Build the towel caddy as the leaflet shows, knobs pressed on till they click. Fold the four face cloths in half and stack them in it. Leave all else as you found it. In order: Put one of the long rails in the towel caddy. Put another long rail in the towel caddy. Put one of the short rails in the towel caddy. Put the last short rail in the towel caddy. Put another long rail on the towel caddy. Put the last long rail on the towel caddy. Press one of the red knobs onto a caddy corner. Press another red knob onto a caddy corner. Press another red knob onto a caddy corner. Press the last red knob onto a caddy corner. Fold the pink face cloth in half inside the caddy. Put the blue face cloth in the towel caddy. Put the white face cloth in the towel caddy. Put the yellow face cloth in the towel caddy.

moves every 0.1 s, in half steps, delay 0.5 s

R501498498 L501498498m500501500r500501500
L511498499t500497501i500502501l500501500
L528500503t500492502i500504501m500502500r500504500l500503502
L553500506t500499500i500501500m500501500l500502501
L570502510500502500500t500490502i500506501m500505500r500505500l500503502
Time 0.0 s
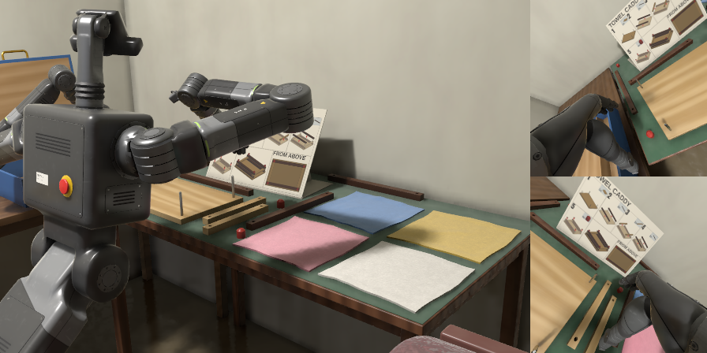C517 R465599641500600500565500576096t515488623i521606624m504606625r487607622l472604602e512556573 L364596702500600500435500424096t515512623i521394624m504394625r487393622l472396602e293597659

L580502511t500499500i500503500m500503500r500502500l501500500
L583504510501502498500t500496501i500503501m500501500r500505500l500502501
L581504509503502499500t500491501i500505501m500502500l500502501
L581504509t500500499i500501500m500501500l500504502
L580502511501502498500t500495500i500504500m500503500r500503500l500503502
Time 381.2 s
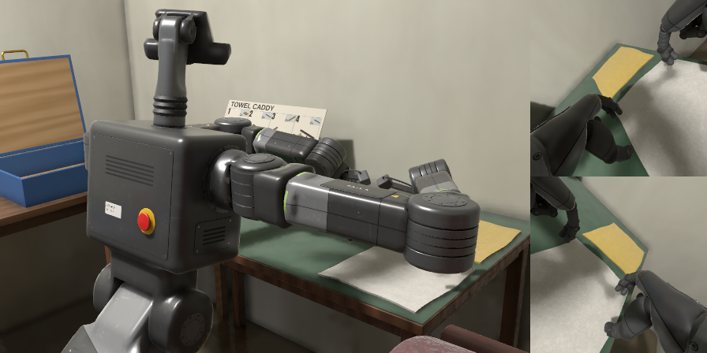C517 R585629527500600500559500581061t515509624i523585625m506585625r490540566l479539559e553575432 L552629561499600500417500444060t515491625i524416625m507415625r490460566l478461560e474579605

hold
hold
hold
R498504499 L498504499
R499512497 L499512497
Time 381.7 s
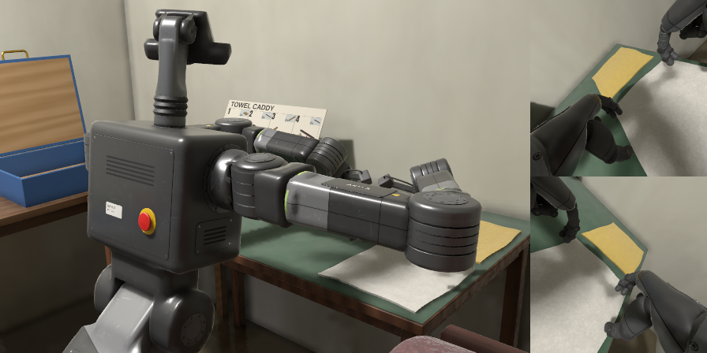C517 R585629527500600500559500581061t515509624i523585625m506585625r490540566l479539559e554575430 L552629561500600500417500444060t515491625i524416625m507415625r490460566l478461560e475579604

R499522496 L501522498
R499524496 L501526498500502500500
R499528496500502500500 L501528498
R499528496 L501528496501502498500e500530494
R499528496 L501530496e499542491
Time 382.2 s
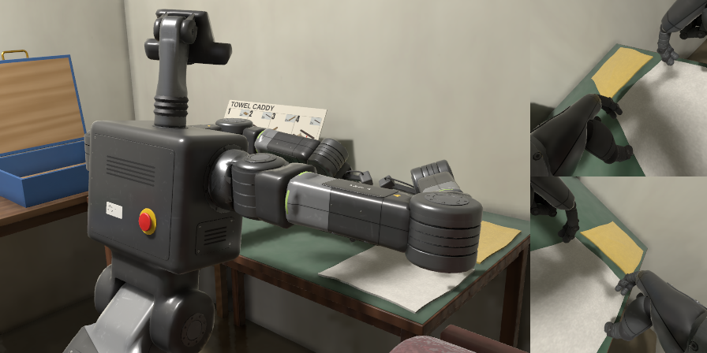C517 R586630527500600500559500581061t515509624i523585625m506585625r490540566l479539559e554575430 L553630561499600500417500444060t515491625i524416625m507415625r490460566l478461560e475579603

R499528496501500498500 L499528496
R499522497 L499520497
R498512499 L498512499
R498504499 L498506499
hold
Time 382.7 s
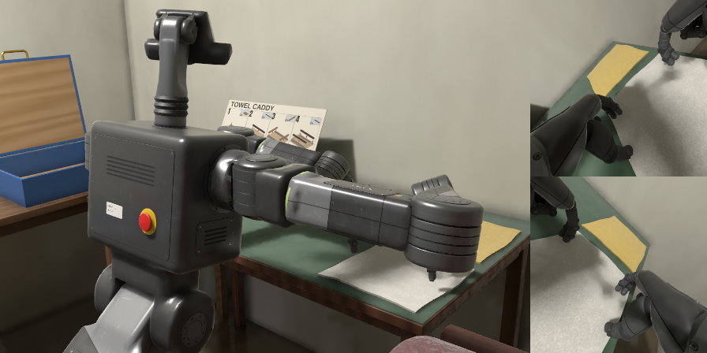C517 R586637525499600500560500580061t515509624i523585625m506585625r490540566l479539559e554575430 L554637560500600500416500445060t515491625i524416625m507415625r490460566l478461560e475584602

hold
hold
L498498499
R496500501 L498502499
R496504501 L497504501
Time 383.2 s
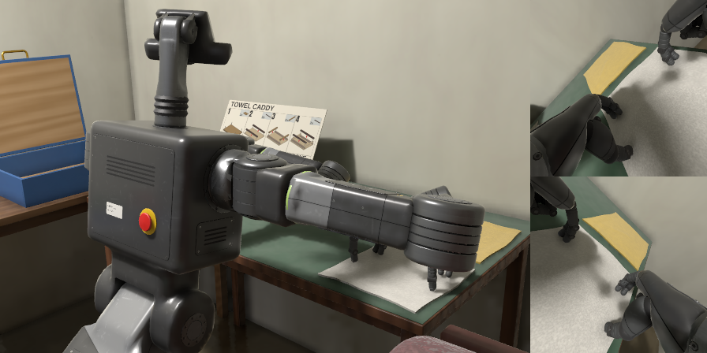C517 R586642525500600500560500580061t515509624i523585625m506585625r490540566l479539559e554575431 L554642560500600500416500445060t515491625i524416625m507415625r490460566l478461560e475589601

R498506499 L497504501
R498504499 L497504501
R498504499 L498504499
L498504499
R498504499
Rt501500500 L497504501
hold
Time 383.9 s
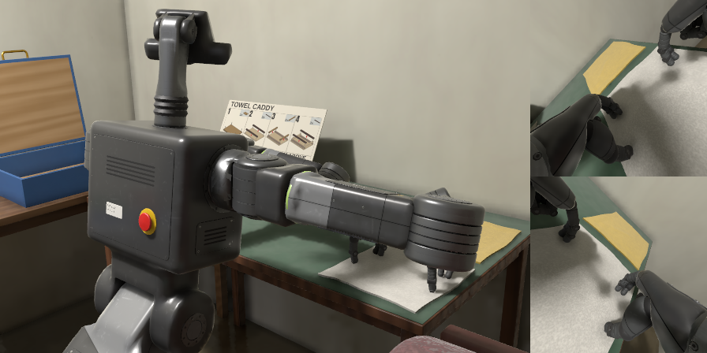C517 R586643525500600500560500580061t515509624i524585625m506584625r490540566l479539559e554575431 L554643560500600500416500445060t515491625i524416625m507416625r490460566l478461560e475590601

R498504499 Lm499500500
hold
Li499500500
Ri501500501
hold
L497504501i500499500
Rm500500501
Rt500502501i500499500m500498501 Lt501498500i500501500m500502500
Rt500505500m500498500 Lt501495500i500503500
Rt501512499i499496499m500495499r500501498l500500498 L497506501t501489500i500505500m500505500r500500497l501500497
Rt501518498i499493499m500492498r500500497 Lt501485499i500507500m500507499
Rt501521497i499490499m500489498r500500497l501500497 L497504501t501483498i500509500m500509499r500500497
Rt501517497i500490499m500490499r500500497 Lt501483497i500510499m500510498r500500497l501499498
Rt501509499 Lt501489498m500507499l501499498
Rt500499501i500497500m500499501r500500499 Lt500497500i499507499m500505500r500500497l501499498
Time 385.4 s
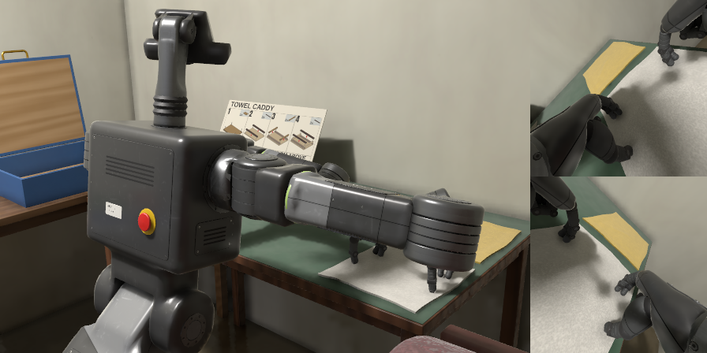C517 R586643525501600501560499580059t515510625i524584626m506584625r490540566l479539559e554575431 L554643559500600500416501445059t515490624i523416625m506416625r490460566l478461560e475590601

Rt499489502i500501500m500504501r500500502l500500502 Lt500502501m500502501r500500497l500500498
Rt499485502i500503500m500506501 L494504498t500503501i500504500l500500498
Rt499485502i500504501m500507502 Lt500504501r500499499l500499499
Rt499486502r500500502l500500502 Lr500498500
Rt500488501i500503501m500505502 Lt499505501r500499502l500500502
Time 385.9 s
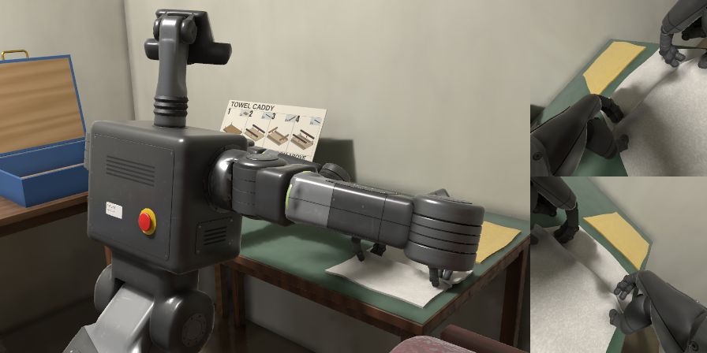C517 R587643525500600501560499580028t516531622i524575625m506572624r490540562l479539556e554575431 L555643560501600500416501445031t516472622i524424625m506427623r490460561l479460555e475590601

Rt500490500m500505501r500500502 Lr500500503l500501503
Rt500491500i500502500 L494506498
Lt500504501m500501501r500500503l500501502
Rt500501500i500499500m500501500
Rt500507500i500497500m500498500r500500499 L494504498t500506501i500500501m500499500r500500502l500500501
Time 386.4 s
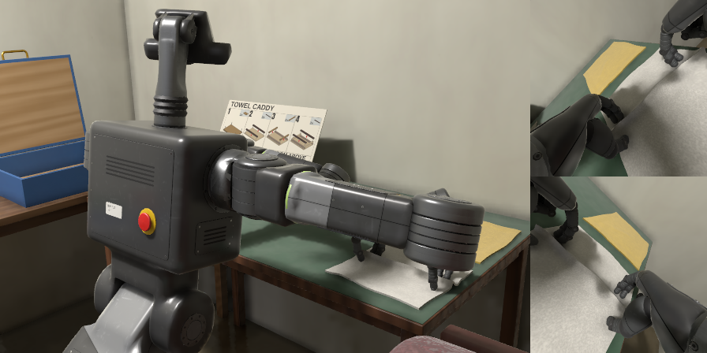C517 R586643525500600501560499580045t515518624i524578626m506577625r490540565l479539559e554575431 L554643560501600501416501445031t516473623i524426625m506427625r490459559l479459553e475590601

Rt501515498i500493499m500494499r500500497l500500498 Lt500508501i500498500m500497500r500500502l500500502
Rt502523496i499490498m500490498 Lt500509501i500497500m500496500l501501502
R498502499i499490498r500500497l501500497 Li500497500r500500502l500500502
R498502499t501510498i499493499m500494499r500500497 Lt500508501m500497501l501500501
R498502499t500500501i500496500m500497500l501501498 Lt500508501m500496501l500500501
R498502499t499496502i500498501m500499501r500500497l500500498 Lt500509500i500497500
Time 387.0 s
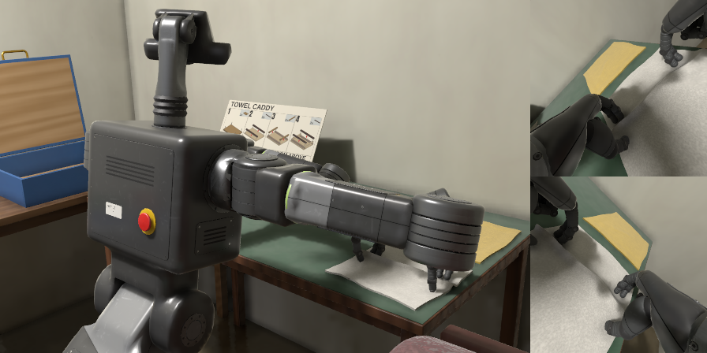C517 R586643525500600500560499580051t515512624i524578626m506578625r490540566l479539559e554575431 L554643560501600501416501445033t515475624i524426625m506427625r490459564l478460557e475590601

R498504499t499495502r500500497l500500498 Lt500508500
Rt499495502r500501498l500500498 L497504501t500508500m500496501
Rm500500501 Lt500503501m500498501
Rt499495501i500501500m500502501r499501501l500500501 L497504501t500494500i500502500m500502500r500500499l500500499
Rt499491501i501504500m500505501r500499503 Lt501486498i499506499m500505499r500500497l501500497
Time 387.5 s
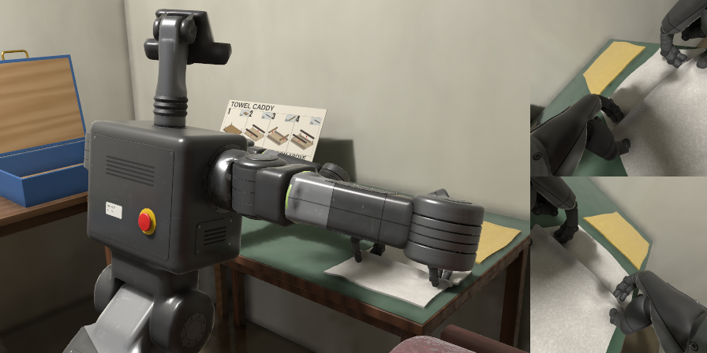C517 R586643525500600500560499580022t516532621i523569624m506569623r490540562l479540556e554575431 L554643560500600500416501445040t515480624i524424625m506425625r490459566l479461559e475590601

Rt499489501i501507500m500507501r500499506l500499505 Lt501480496i499509499m500508498
Rt499489501m500507501 Lr500500497
Rt499489501i500507501m500507501r499501503l500500504 Lt501492499m500505500r500500497l501500497
Rt500490501i500506501m500506501r500500502 Lt500501501i500503500
R497504497t500490501m500506501r500500501 L496504501t500504502m500501501r500500497
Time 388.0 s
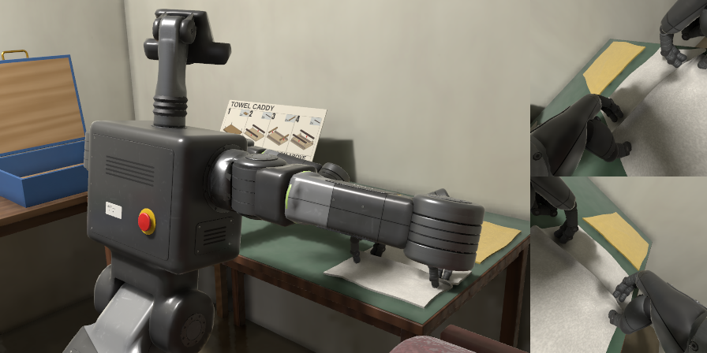C517 R587643525500600501560499580024t516529623i523568625m506568624r490541560l479540554e554575431 L554643559500600500416500445045t515484624i524424625m506424625r490459566l478461559e475590601

Rt500491501i500505501 Lt499505502i500501501r500500497l500499498
R499504497t500492501 L496506499r499499498l500499499
Rt500498501i500500501m500500501 Lt500504501i500501500r499499500l500499500
R498504499t500504500i500498500m500499500 Lt500505501i501500500m500499501l500500501
Rt501513498i500494499m500495499r500501498l500500498 Lt500508501i500498500m500497501r500502503l500501504
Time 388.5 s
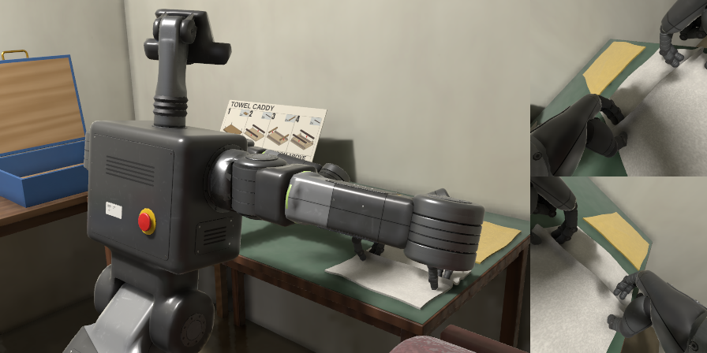C517 R586643525500600501560499580038t515521624i523574625m506574625r490540566l478539559e554575431 L554643560501600500416501445022t516467622i523430624m506431624r490459561l479461555e475590601

R498504499t501520496i499490498m500492498r500500497l501500497 Lt499509501i500497500m500496501r500503504l500501503
Lt499509501i500496500m500495501
Rt501509498i500494499r500500497l501501497 L496504501t500509501m500495501r500500502l500500502
Rt500500501r500500497 L496504501t500509501i501496501m500494501
Rt500496502i500498500m500499501l500500498 Lt500509501i501496501r500499501
R499504497t499495502m500500501r500500497l500500498 Lm500495501r500499501l501500502
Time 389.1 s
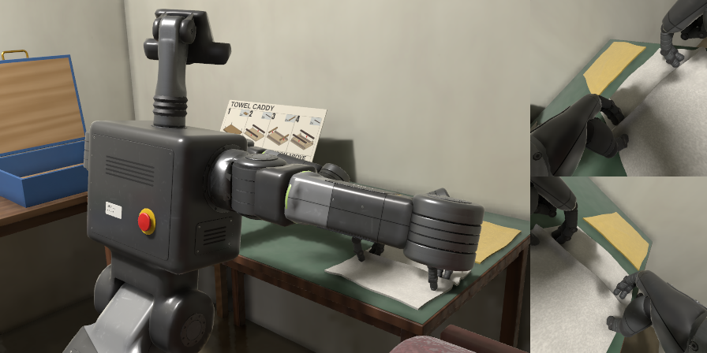C517 R586643525500600500560499580037t515522624i524574625m507574625r490540565l478539559e554575431 L554643560501600501416501445026t515472623i523430625m506431624r490460561l479461556e475590601

Rr499501498 Lt500507501r500499501
Rt500496501m500500501r499502499 Lm500496502r500499501
Rt500495501r500501502l500500501 Lt500505501i500497501r500499501
Ri500499500r500500502 Lt500500501i500500501m500500501
Rt499494501i500500501m500501500l500500502 Lt500495500i500502500m500501500
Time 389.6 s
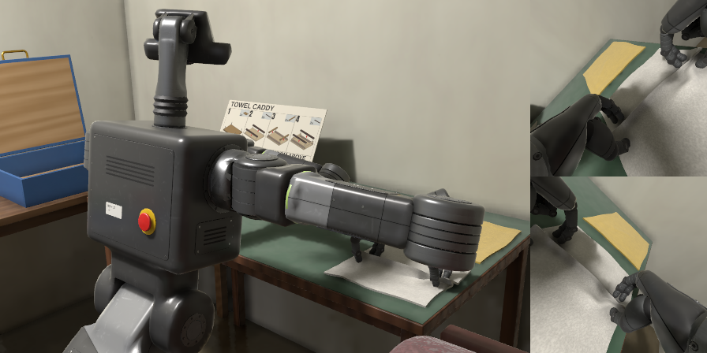C517 R586643525500600501560499580020t516533623i523568625m507568624r491540561l479540555e554575431 L554643560500600500416501445036t515479624i524428625m506427625r490461564l478461558e475590601

R499506497t499493501i500502500m500503500r500499503l500499504 L497504501t501487498i499506499m500506499r500500498l500500498
Rt499492501i500503500r500498503 Lt501481496i499509498m500509498r500500497
Rt500492501m500504501r500499503l501499503 Lt501485496i499507498m500507498l501500497
R497504497t500491502i500504501r500500502 Lt500495499i500505499m500504499r500500497l501500497
Rt500490502m500504502l501500501 L496504499t500502501i500502500m500501500r500500497
Rt500490502i500504501r500501502l500500501 Lt500505502i500500501m500500501l500500498
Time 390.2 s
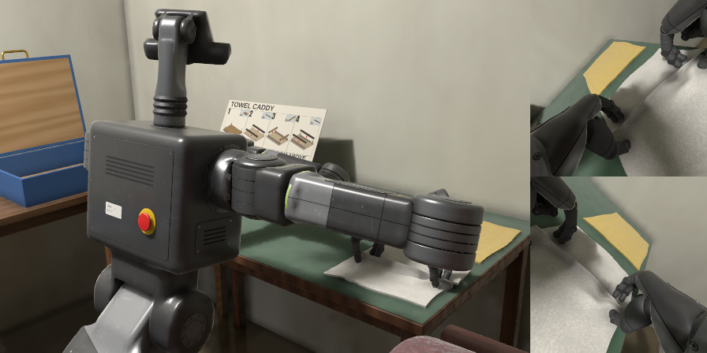C517 R586643525501600501560499580023t515530623i523568625m507568624r490541561l478540555e554575431 L554643560500600500416501445038t515480625i524428626m506427625r490460566l479461560e475590601

Rt500491501m500504502 L496504499t500505502r500499498l500499498
Rt500491501i500503501 L496506499i500501501
R498504499t500497500i500501500m500501500 Lr500499500l500499500
Rt499500500m499500500 Lt500505501i500499500m500499501r500500502l500500501
Rt500506499i500497499m500497499r500500499l500500499 L496506499t499507501i500498500m500498501r499500503l500500503
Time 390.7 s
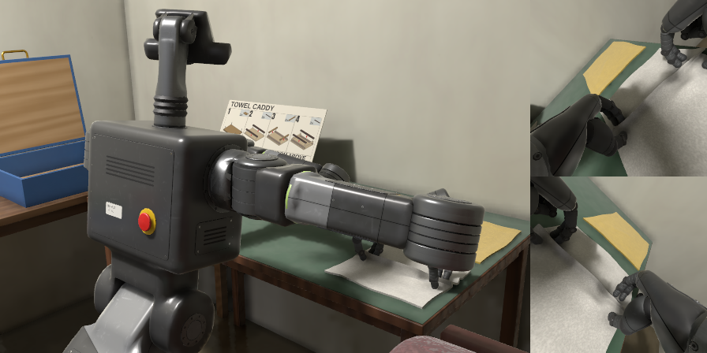C517 R586643525500600501560499580030t515526624i524570625m506570625r490540565l479539559e554575431 L554643560501600501416501445017t516466622i523434624m506433624r490460561l479461556e475590601

Rt501511498i500495499m500495499r500500497l501500497 Lt499508501i500496500m500497501r499500504l500500503
Rt501515497i500494499m500494498
Rt501512497r500500497 L496504501t500508501i501496501m500496501r500500502l500500502
Rt501509498i499495499m500495499r500500497l501500497 L496504501t500506501i501498501m500498501r500500502
Rt500504499 Li501498501l500501501
R499504497t500502500m500498500r500500497 Lt500499500i500499500m500500501l501501501
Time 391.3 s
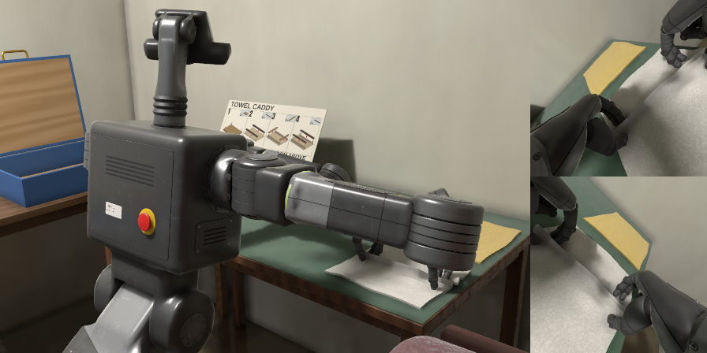C517 R586643525500600500560499580033t515523624i523571625m506570625r490540566l479539560e554575431 L554643560501600501416501445020t515469623i523434625m506434625r490459562l479460556e475590601

Rt500499501i500497500r500500497l500500498 Lt500494499i500502499m500503499r500500498l501501498
Rt499497501i500498500 Lr500500497l501500497
R499504497t499496502m500501501r499501498l500501499 Li500502500m500502499
R499506497t499497501m500500501r499502500 Lt501494499i500502500m500502500r500500497l501500498
Rl500501500 Lt501489497i499505499m500505499r500500497l500500498
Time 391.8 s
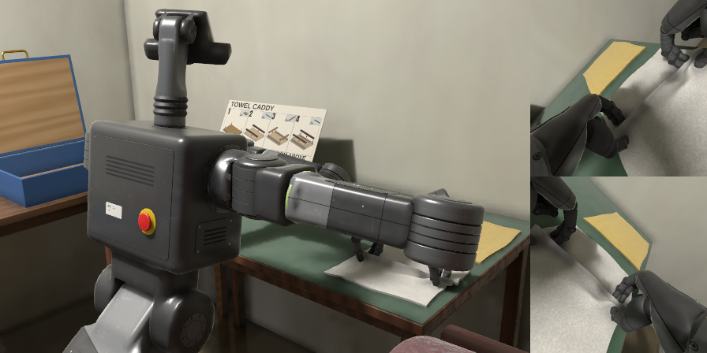C517 R586643525500600501560499580014t516536622i523566624m506564624r490540561l480539555e554575431 L554643560500600500416501445025t515473624i524433625m506432625r490459566l478460559e475590601

Rt499500500i500498500m500499500l500501501 Lt502483495i499509498m500509498l500500498
R497504497t500505499i500495500m500497500l500501500 Lt502481493i499511497m499511496r500500497l500499498
Rt501511497i499493499m500495499r500501499 L496504499t502484494i499511497m499510496l501499498
Rt502519493i498488497m499490497r500501498l500500499 L496504499r500499497l501499498
Rl500500498 Lt501491497m500506499l500499498
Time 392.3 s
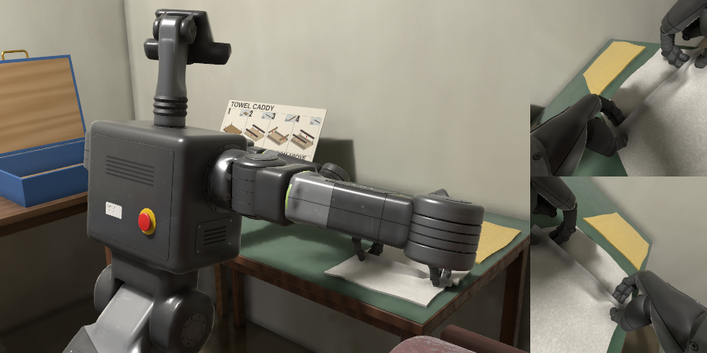C517 R586643525500600501560499580015t516535623i523566625m506563624r490541559l479540553e554575431 L554643560500600500416501445019t515468623i524434625m506434624r490459562l479461556e475590601

Rt501510496r500501498l500501498 Lt501493498i499508498m500505499r500499498
Ri499492498 L494506498t501492497m500506498l500499499
R499506496t501511496i499491498 Lt500492497m500506498r500499499
Rt502514495i499489497m500492497r500500499 Lt501490496i498510497m500507497
Rt502518492i499487496m500490496 L496504499t501487495i498511497m500509497r500499499
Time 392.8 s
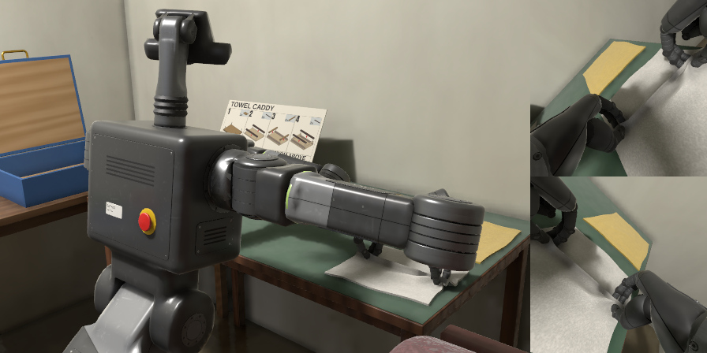C517 R586643526500600501560499580005t516541621i523562625m506560624r490543558l478541553e554575431 L554643560501600500416501445000t517455620i523439624m506441622r490459558l479459553e475590601

Rt502519491m500489495 Lt501485493i498513496m499509496
Rt502520491i498486495m500488495 Lt502484493i498513496m499510496
R497504495 Lt502483492i498514495m499511495
Rt502521491m499488495
Rt502521490i498485495 Lt502482492i498514495
R497506495
Rt502521490m499487494
R497506495497502501500t502522490 Lm500511495
Lt502481491i498515495
R497506497 Lm499512495
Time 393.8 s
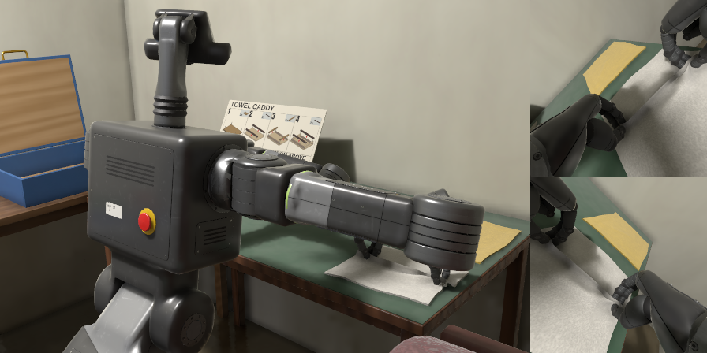C517 R586643525500600501560499580003t516541622i524561625m507559624r490543556l478542551e554575431 L554643560501600500416501445000t517455621i523440625m506443624r490458556l478458551e475590601

hold
hold
Li497515494m499512494
hold
Rt501515494i498489496m498490496r500499502l500499501 Lt500487494i498511496m500507496r500500502l500501501
Rt499501499i499496499m499497499r500498506l501499503 Lt499501500i499503498m501500499r500501503l501503503
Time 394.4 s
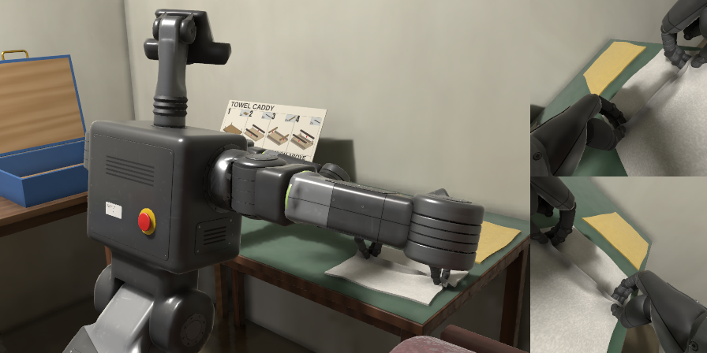C517 R587643525500600501560499580003t517541622i524560625m507559624r490543556l478542551e554575431 L554643560501600501416501445000t517456621i524441625m506443624r490458556l478458551e475590601

Rt498492502i499501500m499502500r500498505l501498507 Lt498511503i500498500m501495501r500502508l501502507
Rt498491502m500503500r500498507l501498506 Lt498513503i500498500m501494501r500501505
Rt498491502i500501500m500503501r500499505 Lt498513503i500498501m501494502l500500504
Rt499490501i500503500m500505501l500499502 Lt498512502i500497501m501493502r500500502l500500502
Rt499489501i500503500m500506501r500500502l500500502 L496504501t499512502i501495501m501493502
R499504497t499489501i500504500m499506501 Lt499511501m501493501r500500502l500500501
Rt499491502i500503501m499505502 Lt499509501i501495500m500494501r500500502
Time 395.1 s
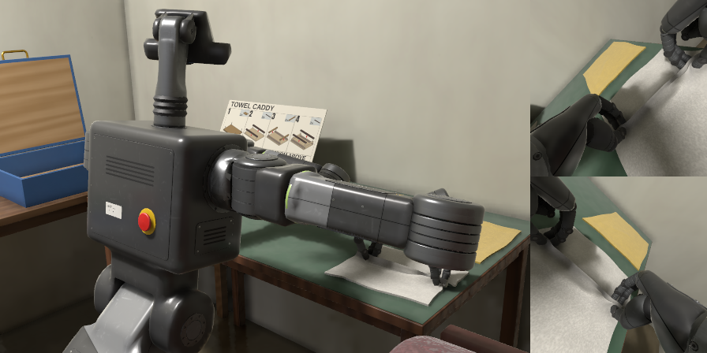C517 R586643525500600501560499580007t516538623i524561625m506559624r490541561l479540556e554575431 L554643560501600500416501445004t516460623i523440625m506442624r490459562l479461556e475590601

Rt499490502i500505501m500507502 Lt499509500i500494500m500493501
Ri500505501 L497504501t499508500i500493500
Rt500490501i500507501m500508501 Lt499510500i500492500m500492501
R499504497i500507501m500507501 Li500493501
Rt500491500i500506500 Lm500493501
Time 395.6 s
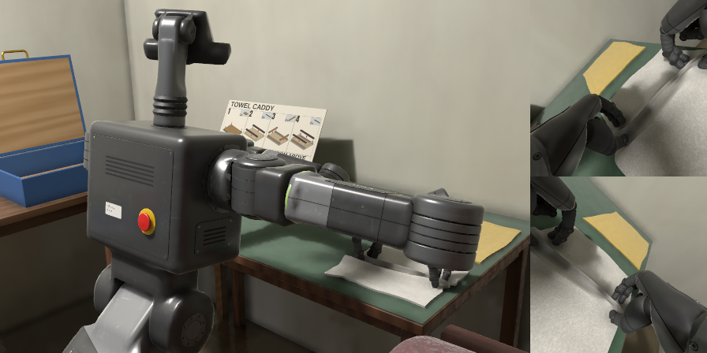C517 R586643525500600500560500580020t515529624i524563625m506564625r490540566l478539560e554575431 L554643559501600500416501445019t515471624i524437625m507436625r490459565l479461559e475590601

Rt500493500 Lt500497500i500500501m499500500
Rt500495500 Lt501488498i500505499m500506499r500500498l500500498
Rt501504500i500498500m500500499 Lt502479496i499509498m500510498r500500497
R498502499t501513498i500494499m500495498r500501498l501500498 Lt502477494i499511497m500511497l501500497
Rt502522495i499490498m500491497r500500497 Lt501487496i499508498r500500497
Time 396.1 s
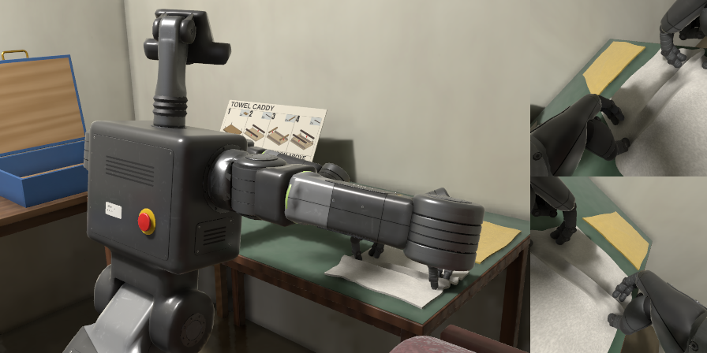C517 R586643525500600500560500580031t515523625i523569626m506570625r490540566l478539560e554575431 L554643559500600500416500445032t514478624i524430625m507431625r490459566l479461559e475590601

Rt502523494i499489498m500490498l501500497 Lt500497499i500504499m500503499
R498502499t501510497i499495499m500496499r500500497l501500497 Lt500505502i500500501m500498501r500500499
Rt500499501m500500501r500500497 L496502501t499513504i500495501m500493502r500500502l500500502
R499502497t499495502r500500497l500500498 Lt499518505i500492502m500489503r499499503
Rt499494502i500501501m500502501r500500497l500500498 L496504501t499516503i501492501m500490502r499500503
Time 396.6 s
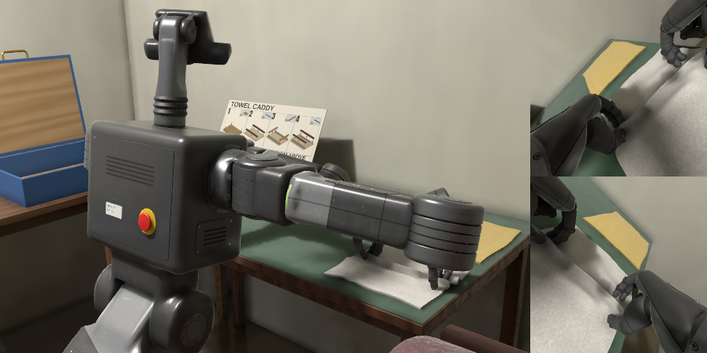C517 R586643525500600500560500580028t515526624i524568625m506568624r490540565l479539559e554575431 L554643560500600500416501445004t516458620i523437624m506440623r490459563l479461557e475590601

Rt499495502r500501498 Lt499514502i501491502m500491502l500500502
R498504499t499495502i501501501m500502501l500501499 Lt499512501m500493502
Rt499495502r499501501l500501501 Lt499511501i500493501m500494502r500500501
Lt499511501i500492501m500493502
Rt499493501i500503501m500503501r500500502l500500502 Lt499511501i500491501m500492502
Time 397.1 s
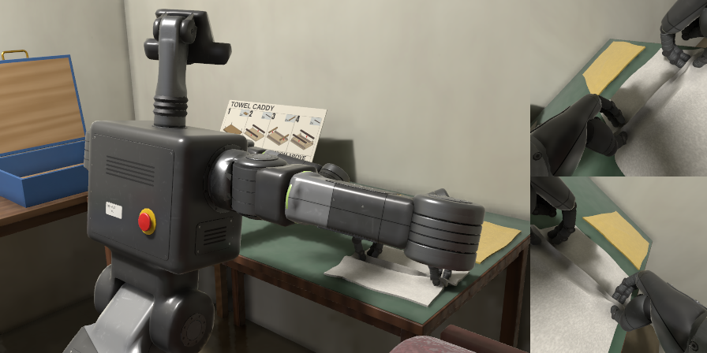C517 R586643525500600500560500580010t516538622i523563624m506563623r490540561l479539555e554575431 L554643559501600500416501445018t516468623i523435624m506435624r490459564l479461558e475590601

Rt499489501i500507501m500506501r500500502l501499503 L497504501i501492501m500492502
Rt499487501i500509500m500508501r500500502l500499504 Lm500492502
Rt500487501i501510500m500508501r500500502l500499503 L497504501
Rt500488501i501509501m500508501r500500502
Rt500489501i501507501r500500502 L499504502
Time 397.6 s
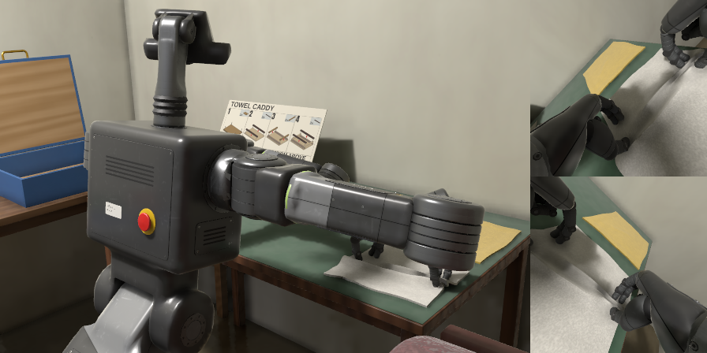C517 R586643525500600500560500580013t516535623i523563625m506564624r490541560l479540555e554575431 L554643559501600500416501445033t515478624i523429625m506430625r490459566l479461559e475590601

Rt500490501i501506501m501506501r500500502l501500501 L499502502t500498500i500501500m500501500
Rt500491501 Lt501492499i500505499m500504499r500500498l500500498
Ri500505501m501504501 L499504502t501488498i499506499m500506498r500500497
R498504499t500491501i500507501m500505502 Lr500500498l501500498
R498502499t500491501m500505502 L497504501t500495499i500502499m500502499
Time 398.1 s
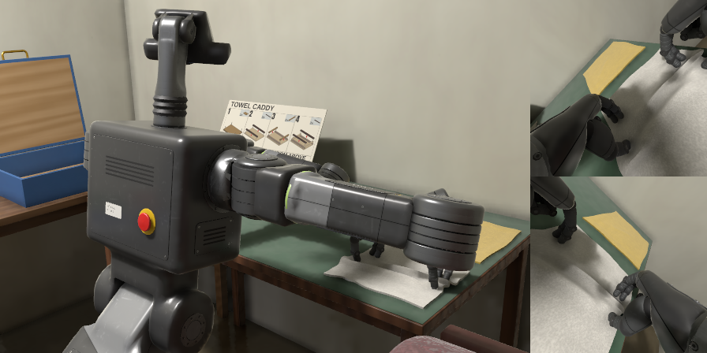C517 R586643525500600500560500580031t515525623i523571625m506571624r490541564l478539559e554575431 L554643559500600500416501445040t515481624i524426626m506426626r490459566l479461559e475590601

L496506501t500504501i500498500m500497501r500500501l501500501
Rt500494501 Lt500509501i500496500m500494501r500500502l500500502
Rt500498500i500502500m500501500 Lt499510502i500496501
Rt500507499i500497499m500497499l500500499 Lt499511501i500496501m500494501
R498502499t501513498i500494499m499495498r500500497l500500497 Lt499510501i500495501r500500501
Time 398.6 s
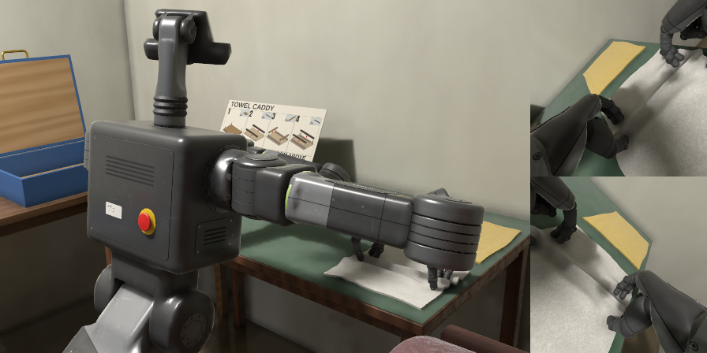C517 R586643525500600500560500580041t515519624i524575625m507574625r490541565l479539560e554575431 L554643560500600500416500445026t515472623i523430625m506431624r490460564l479461557e475590601

Rt501518497i500491499m499492498 Lt500510501m500496502
Rr500500498l501500498 L497504501t500511501i501493501m501495502
R500502500t500505499i500498500m500498500l501500500 Lt500511501i501492501m501494502
Rt499493501i500504500m500505501r500500502l500500502 L497504501t500510501m501493501
R498502499t499486503i500507501m500508502 Lt500510500i500494500m500493501
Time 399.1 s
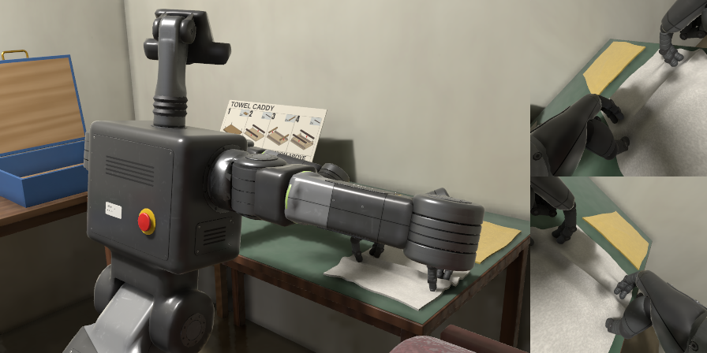C517 R586643525500600500560500580044t515516624i524576625m507575625r490541565l479539559e554575431 L554643559500600500416501445034t515477624i523428625m506427624r490460565l479461559e475590601

Rt499486502i500507501m500509502r500500502 Li500494500
R497504501t500488502i500507501m501507502r500500502l500500501 L497504501
Rt500489501m501506501
R498504499t500490501i500505501m501505501 L499502502t500502500i500498500m500498500
R498504499t500491500 L499504502t500493500i500502500m500502500r500500499
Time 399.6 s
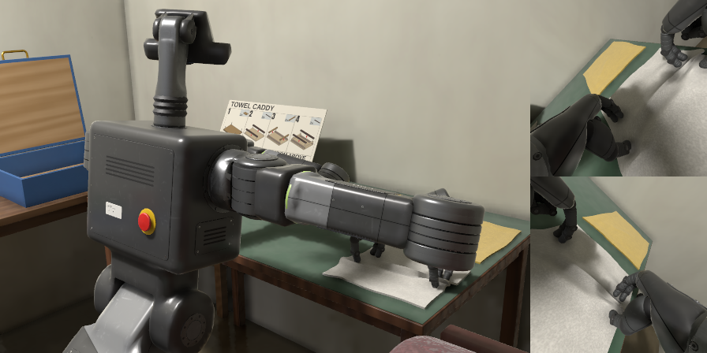C517 R586643525500600500560500580028t516528623i524571624m506570624r490541564l479539558e554575431 L554643560500600500416501445043t515483624i524424626m507424625r490460566l479461559e475590601

Rt500492500m500504501 Lt500486499i500506500m500506499r500500497l500500498
R498502499 Lt501480497i499508499m500508498l501500497
Ri501502500 Lt501484498r500500497
Rt500495500i501504499m500505500 Lt501492499i500506499m500505499r500500498
Rm500506500 Lt500502501i500501500m500500501r500500499
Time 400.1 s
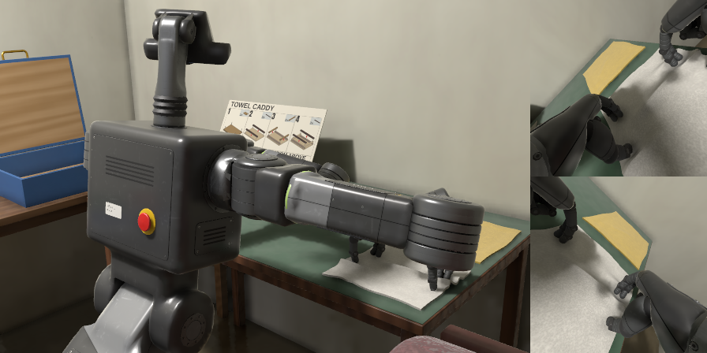C517 R586643525500600500560500580045t515517625i523577626m507577625r490541566l479539559e554575431 L554643559500600500416500445050t515488624i523422625m506423625r490460566l479461559e475590601

Ri500504499 L497504501t499510502i501497501m500494502r500500502l500500502
Rt500499500i500501500m500502500 Lt499514502i500493501m500491502
Rt500506500i499497500m500497500r500500499l500500499 L496506499t499515501m500490501
Rt501512499i499493500m500493499r500500497l501500498 Lt499514501i501492501m500491501r500500502l500500502
R499504502t501517498i499491500m500491499l501500497 Lt500512500i501493500m500493500
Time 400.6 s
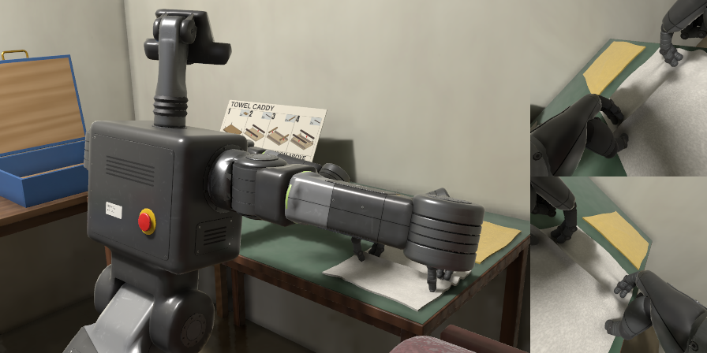C517 R586643525500600500560500580052t515512624i524579625m507579625r490541566l479539559e554575431 L554643560500600500416501445026t516470623i523428625m506431623r490460562l479461556e475590601

Rr500500497 L497506501t500511501i501493500m500494501
Rt500508499i500495500m500495500r500500497l501501497 Li501493500
R498502499t500502500i500496500r500500497 Lt500508500
Rt500499501l500500498 Lt500510500i500494500m500494501
R496504499t500496501i500499500m500501501r499500500l501500500 Li500494500
